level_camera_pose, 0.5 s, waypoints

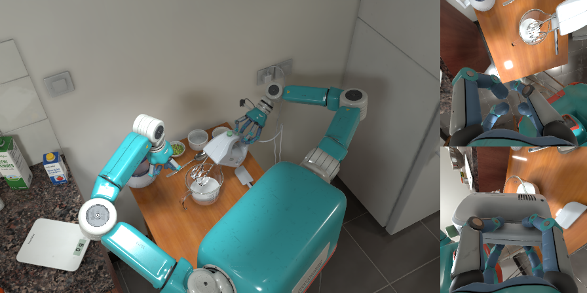R 40 1326 1200, -61 59 -53, 76 62 -19, 43, tips 0 -29 122, 28 0 121, 0 27 122, -29 0 122. L -211 1161 934, 9 99 14, 54 -17 83, 6, tips 0 0 123, 19 0 91, 0 -19 91, -19 0 91. Base. Camera 1561, -2 75 66, 100 3 0
R510832550439559447576562481043t500500500i500500500m500500500r500500500 L447790483509599514554483583006t500500500i500500500m500500500r500500500 B500500500

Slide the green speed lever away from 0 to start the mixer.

R494809548475592470594530514029t500529484i460502474m501460473r541502471 L461788510521592533549461578006
